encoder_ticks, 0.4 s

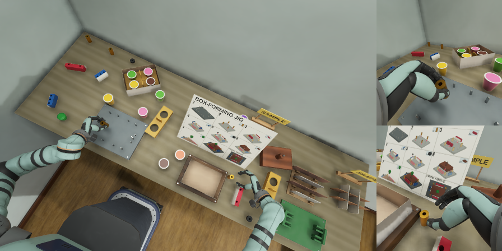R joints 33 59 -13 55 129 -74 0, 553 -440 66, -6 61 -79, 100 10 0, 34, tips 13 16 104, 18 62 105, 3 63 105. L joints 22 45 -23 129 39 -104 143, 498 241 123, 50 -38 -78, -61 -80 -1, 14, tips 13 -25 104, 17 -51 104, 3 -52 105. Torso joints 234. Base. Camera 381 -138 964, 32 3 -95, 42 -90 11
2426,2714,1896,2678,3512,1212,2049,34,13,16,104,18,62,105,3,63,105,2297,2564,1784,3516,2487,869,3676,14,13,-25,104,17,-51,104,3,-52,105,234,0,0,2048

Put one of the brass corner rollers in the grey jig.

2424,2713,1898,2678,3509,1215,2045,34,13,16,104,18,62,105,3,64,105,2283,2467,1650,3569,2386,805,3709,0,14,-41,100,17,-43,102,4,-45,103,234,0,0,2048
